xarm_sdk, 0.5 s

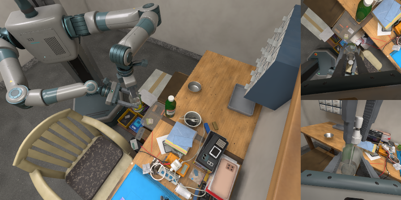R 544 469 144, 31 85 -42, 94 -34 0, 64. L 540 459 232, 0 0 -100, 99 15 0, 31. Camera 998 509 884, -51 4 -86, 20 98 -7
right.set_servo_cartesian([543.5, 469.3, 143.6, -179.8, -64.9, 69.7])
right.set_gripper_position(423)
left.set_servo_cartesian([540.0, 458.7, 231.9, 180.0, 0.0, 98.8])
left.set_gripper_position(204)

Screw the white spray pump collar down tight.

right.set_servo_cartesian([543.3, 469.3, 143.8, -179.9, -64.9, 69.8])
right.set_gripper_position(358)
left.set_servo_cartesian([540.0, 459.0, 231.5, 180.0, 0.0, 98.7])
left.set_gripper_position(139)
